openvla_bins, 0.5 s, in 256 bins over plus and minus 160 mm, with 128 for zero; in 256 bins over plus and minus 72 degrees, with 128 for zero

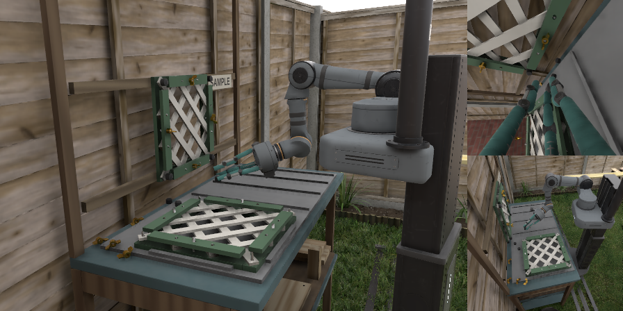R -48 62 1364, -94 34 -3, 6 26 96, 27. Base. Camera 476, -1 -97 -22

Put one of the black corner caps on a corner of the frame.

83 147 47 129 126 122 43 128 128 128
